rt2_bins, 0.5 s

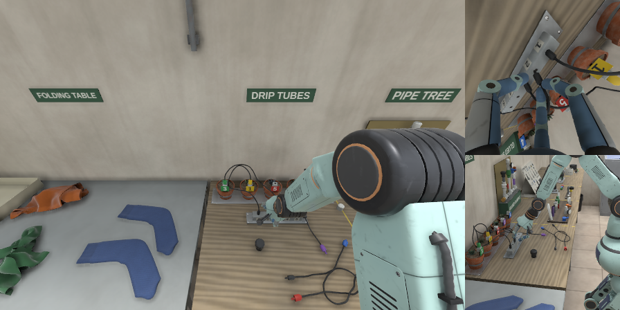R 544 38 912, 56 4 -82, 82 7 57, 18, tips 0 -34 147, 9 2 146, -8 2 146. Base. Camera 60 210 1550, 82 0 -58, 0 -100 0

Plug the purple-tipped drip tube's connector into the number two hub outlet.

0 138 127 122 126 139 128 248 128 128 128 128 128 128 128 128 128 128 128 128
